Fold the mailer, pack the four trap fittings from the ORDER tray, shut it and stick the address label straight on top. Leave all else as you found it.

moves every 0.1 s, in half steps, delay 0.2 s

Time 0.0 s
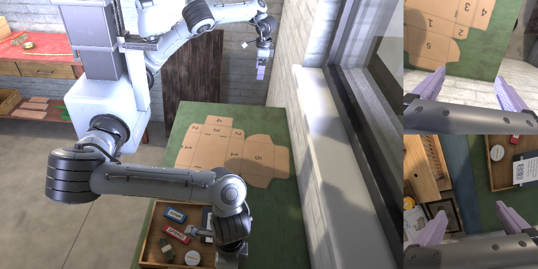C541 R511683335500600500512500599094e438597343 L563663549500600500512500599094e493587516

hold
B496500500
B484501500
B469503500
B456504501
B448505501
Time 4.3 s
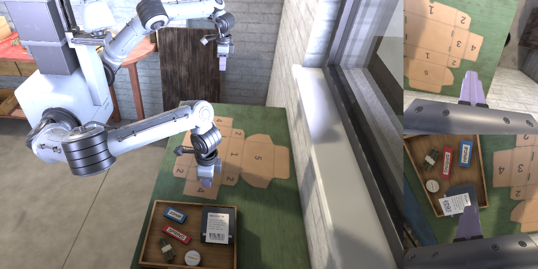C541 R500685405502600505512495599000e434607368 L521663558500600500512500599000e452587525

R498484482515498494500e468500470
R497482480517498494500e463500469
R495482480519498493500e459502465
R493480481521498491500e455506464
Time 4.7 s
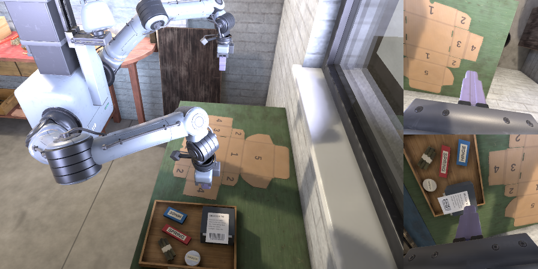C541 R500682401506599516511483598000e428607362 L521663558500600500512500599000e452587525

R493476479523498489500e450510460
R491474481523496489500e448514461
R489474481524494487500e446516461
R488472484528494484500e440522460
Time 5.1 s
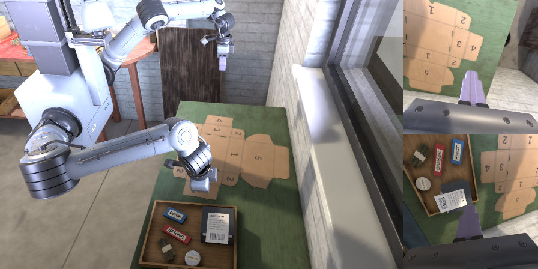C541 R498677397513594532507467594000e418608354 L521663558500600500512500599000e452587525

R484470484530492482500e438528460
R482468486532490480500e436534462
R481464491532490480500e437538464
R479462493533490477500e437546466
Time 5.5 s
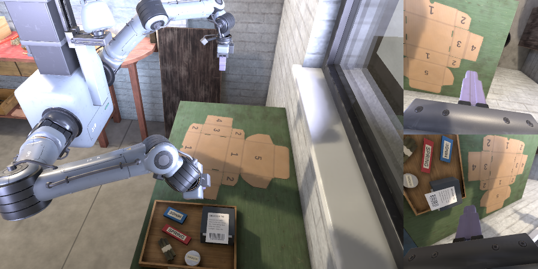C541 R495670393522583552497447585000e405613346 L521663558500600500512500599000e452587525

R475460497535488473500e435554469
R472460500536484469500e438560474
R468456502536484467500e440570478
R466454503536484465500e445578481
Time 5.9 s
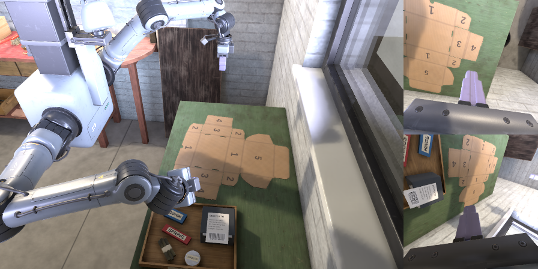C541 R490662392530561573478430568000e390622338 L521663558500600500512500599000e452587525

R468454500535486461500e450584489
R477456493531494459500
R492462485525504462500e467592498
R511472476520514469500e480586503
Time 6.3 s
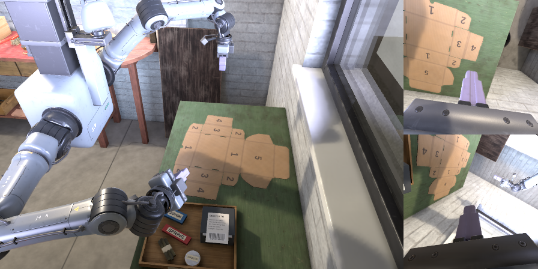C541 R483652392535530589450426545000e378639334 L521663558500600500512500599000e452587525

R525480476513520476500e495578507
R535492477508524485500e506574511
R545500478505526493500e522570513
R554526478499528506500e532556512
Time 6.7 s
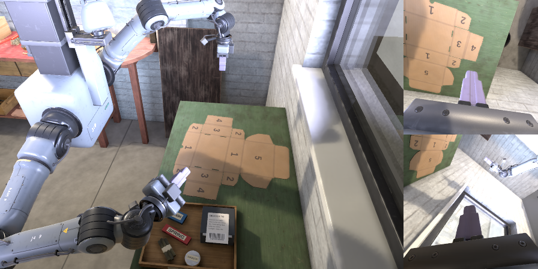C541 R486646387549510586439433542000e373658335 L521663558500600500512500599000e452587525

R550596483490526534500e534536510
R520698481480522573500e523506503
R466758474477514598500e510484497
R434738479486508591500e508490497
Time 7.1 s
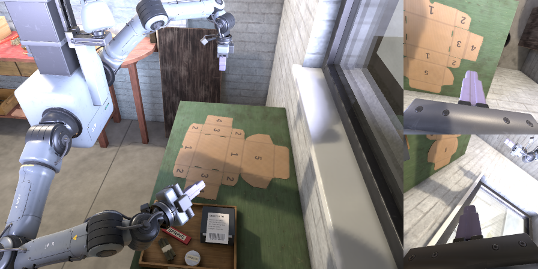C541 R496661383562523575461426555000e379670337 L521663558500600500512500599000e452587525

R451674511500500561500
R500602561518490526500
R540552601529482504500e573564532
R556522626529478494500e588556538
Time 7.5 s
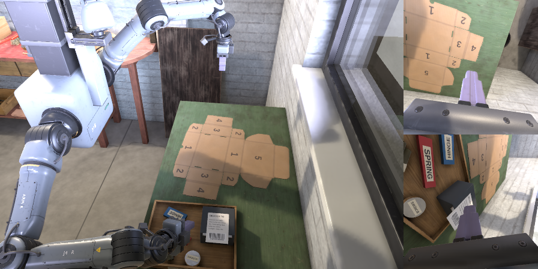C541 R487707383541556572506420560000e383671338 L520663558500600500512500599000e452587525

R557508637525474492500e595548547
R553502648523472491500e600538553
R545492653519470489500e601524557
R537486654513470490500e601508561
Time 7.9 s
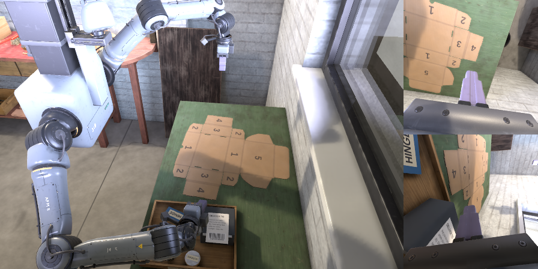C541 R499712412528538588494409541000e401684346 L521663558500600500512500599000e452587525

R529480653509468489500e602494565
R519480651504468487500e598482567
R510480644500468486500e594472570
R500482635494468487500e588460571
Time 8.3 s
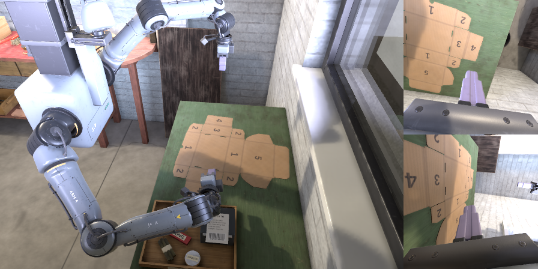C541 R507708446507528596477407529000e425686360 L521663558500600500512500599000e452587525

R494492618488468487500e578450570
R487506593480472489500e567444561
R483520567472476490500e556438553
R483532541464478491500e545434548
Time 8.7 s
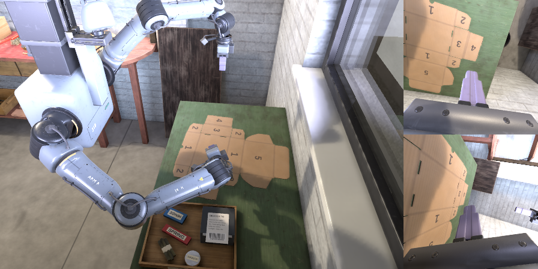C541 R506706475487534593461412526000e444677376 L521663558500600500512500599000e452587525

R488538518460482491500e536434543
R494538501460484489500e530434540
R500534488460486489500e526432541
R507530477460490489500e521436537
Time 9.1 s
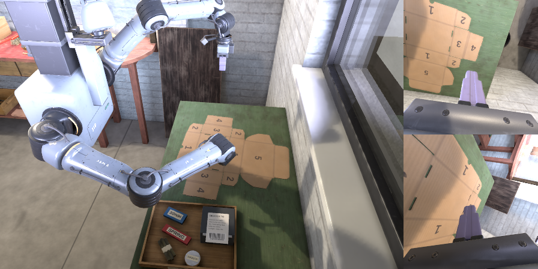C541 R503713483476558578450424542000e455663387 L521663558500600500512500599000e452587525

R514524468462492487500e517442534
R519518459464492487500e513438533
R524510454464494487500e511442533
R527504450466496487500e504446532
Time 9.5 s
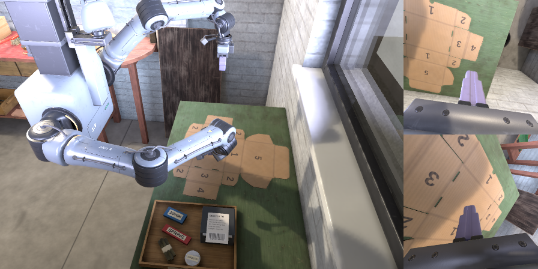C541 R505719477477580555440444557000e460650395 L521663558500600500512500599000e452587525

R527498448468498486500e502450526
R529494448470498488500e502456526
R529488450472498488500e500458528
R530486452474500487500e497458525
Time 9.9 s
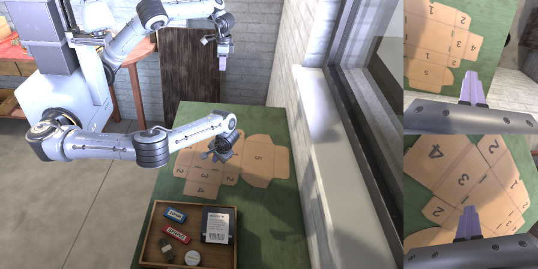C541 R511720465485593533434466567000e461638401 L521663558500600500512500599000e452587525

R526482452476502489500e497464523
R526480456479500491500e497470523
R523482462481500491500e497474519
R520482467485502492500e496476513
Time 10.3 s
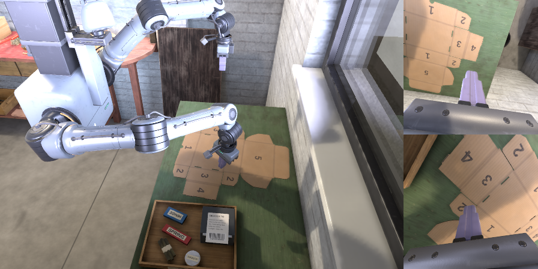C541 R518716455493599514432485571000e460629406 L521663558500600500512500599000e452587525

R516484472487502494500e495480511
R513486478489500495500e495484509
R510490484494500497500e497488506
R507492489495500497500
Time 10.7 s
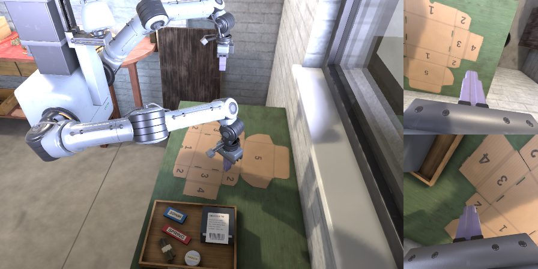C541 R522713448498600503432497573000e460623410 L521663558500600500512500599000e452587525

hold
hold
hold
hold
L502500502
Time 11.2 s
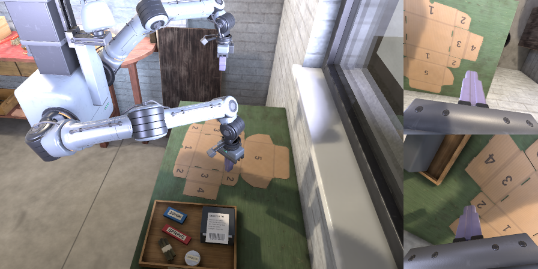C541 R523711446500600500432500573000e459621410 L521663558500600500512500599000e452587525

L503502504
L505502505502500498500
L507504507
L509504509502500498500
R500500500 L512504511504500497500e511514494
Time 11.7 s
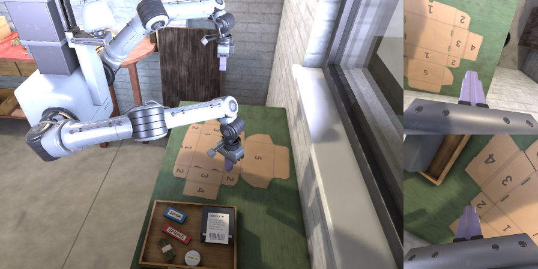C541 R523711446500600500432500573000e459622410 L521664559500600501512499599000e452587525

L512506513504500497500e513518490
L514508514506500497500e511516492
L516508516505500495500e511516494
L517508518505500495500e513518492
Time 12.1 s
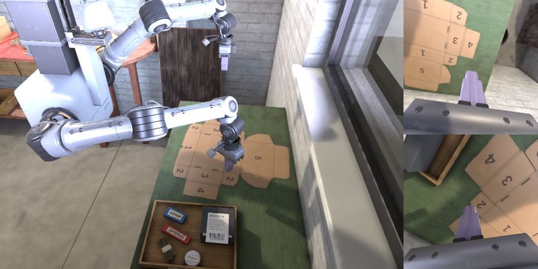C541 R523711446500600500432500573000e459622410 L523665561502600503512497599000e454590524

L519510518505500495500e517522492
L521510517507502495500e517524492
L523510519509502495500e517526492
L525510519509504495500e517528492
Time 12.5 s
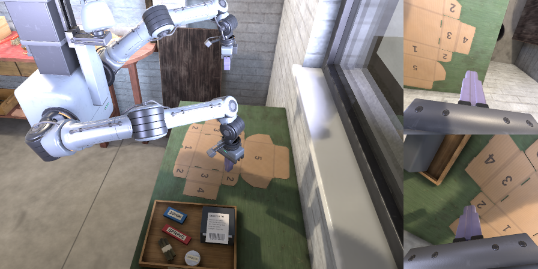C541 R523711446500600500432500573000e459621410 L527667565506600507511492599000e457594523

L527510519509504495500e517530490
L527512519511506494500e518534487
L528512516511508494500e518536487
L530514512511508494500e518538487
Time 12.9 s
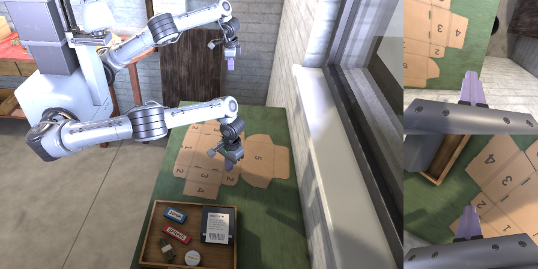C541 R523711446500600500432500573000e459622410 L533669569510599514514485598000e461600521

L532514510511510494500e518542485
L533516506511512494500e518544485
L533518502514512496500e516546486
L534520497514514496500e516550484
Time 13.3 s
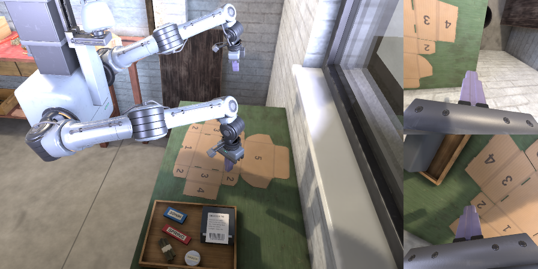C541 R523711446500600500432500573000e459622410 L539672572515597521519476595000e466609519

L535524491514518498500e516554486
L536528485514520498500e514554484
L533534477512522500500e510556483
L530538470512524502500e507560481
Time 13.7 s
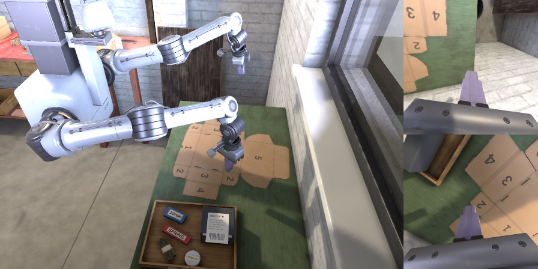C541 R523711446500600500432500573000e459621410 L547676572520594529529466589000e469620516

L531546461512526502500e505560479
L528554452511526505500e503564481
L521560447509526507500e502568484
L514568444509526509500e499568480
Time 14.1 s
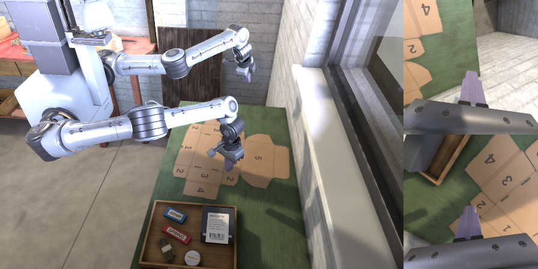C541 R523711446500600500432500573000e459622410 L554685565525591534545458579000e471632512

L508576444507522507500e498570482
L499582450505512505500e494570483
L489584461503498504500e488572487
L483574482499480496500e487570492
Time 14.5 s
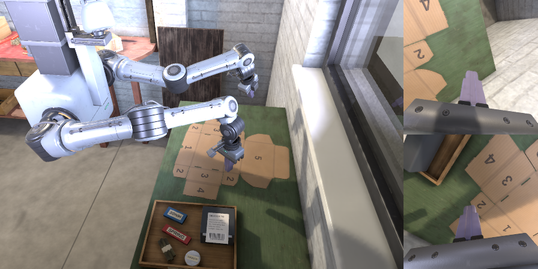C541 R523711446500600500432500573000e459622410 L558700553526590535561457566000e471647508

L483556506498464486500e489564495
R500500500 L485536524497454480500e488554500
L487520534497448476500e490540501
L488508542496444472500e493534505
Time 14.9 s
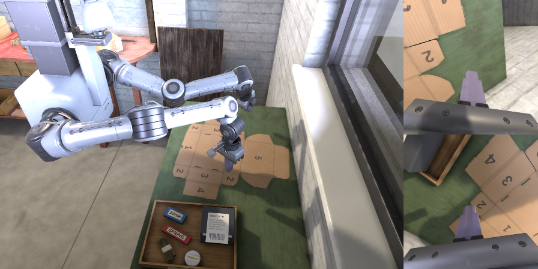C541 R523711446500600500432500573000e459622410 L554716549524589539551455573000e468663506

L490500544496444470500e493532507
L490496546495444466500e493532505
L490492548495442464500e491530507
L490486546497442462500e493528509
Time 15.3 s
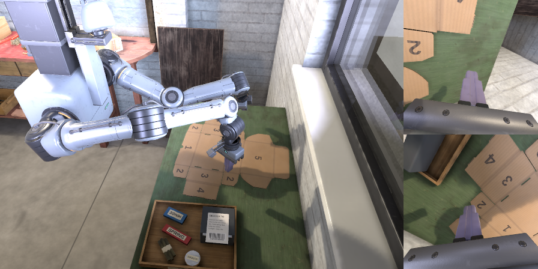C541 R523711446500600500432500573000e459622410 L552718557524585546507451587000e467671507

L490484544497442460500e491530507
L489484540494444456500e491530507
L491482538494446454500e489530508
L491480536493448452500e489530508
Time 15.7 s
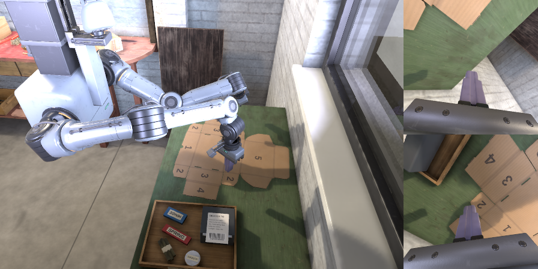C541 R523711446500600500432500573000e459622410 L550716567526580554456460580000e465677509

L490478534493448452500e487530508
L490478530491450451500e487530510
L491476523491452449500e485532508
L491476519491452447500e485532508
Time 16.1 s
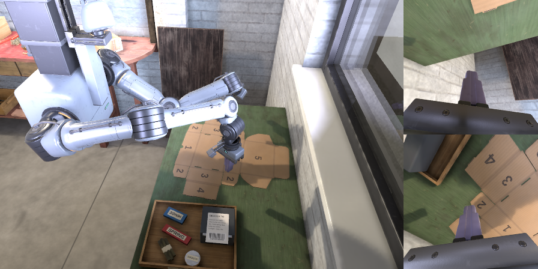C541 R523711446500600500432500573000e459622410 L547711575530573562418487555000e462684511

L490474517488454445500e483532508
L490472516488458443500e481532509
L491470511488460441500e481532509
L493468509490462441500e481530511
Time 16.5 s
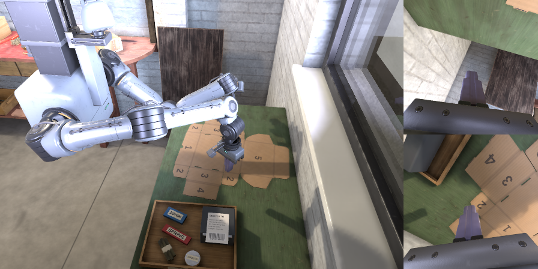C541 R523711446500600500432500573000e459622410 L545706580534565568406527522000e459691513

L497460508490464439500e484528514
L499448508493468436500e484528516
L503434506499472434500e485528520
L507414505507476430500e488526528
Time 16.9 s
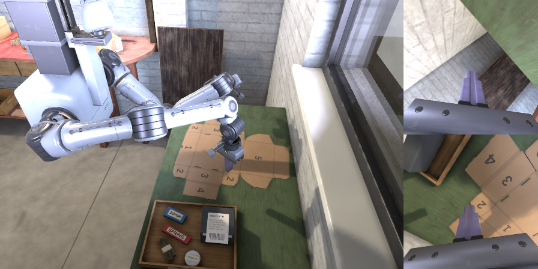C541 R523711446500600500432500573000e459622410 L544698582541554574426567492000e455697515

L514386502516482425500e491524538
L521350491531490419500e497520549
L526306466555502414500e501516566
L525280432577514415500e505512580
